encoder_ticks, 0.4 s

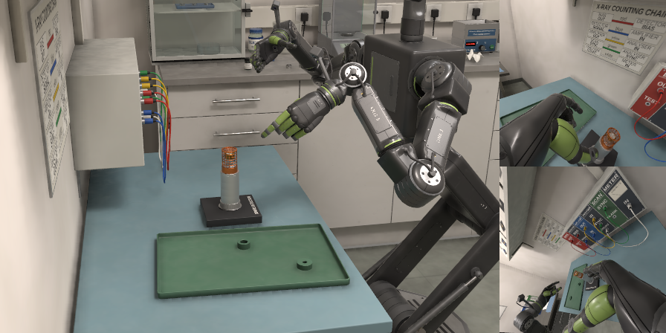R joints -4 65 33 133 114 -53 81, 354 -202 1145, -1 100 -6, 96 -1 -27, 96, tips 15 -12 123, 21 106 124, 4 106 125, -13 107 122, -28 104 102. L joints 44 41 -23 135 26 -101 108, 499 207 1048, 59 -49 -64, -64 -76 -1, 47, tips 15 -4 124, 15 -89 125, 6 -44 75, -10 -40 66, -21 -39 60. Torso joints 363. Base. Camera 987 1615 1519, -27 -89 -36, -96 29 0
2001,2785,2427,3563,3342,1442,2968,96,15,-12,123,21,106,124,4,106,125,-13,107,122,-28,104,102,2544,2519,1783,3584,2342,895,3279,47,15,-4,124,15,-89,125,6,-44,75,-10,-40,66,-21,-39,60,363,0,0,2048

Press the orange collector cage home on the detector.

done
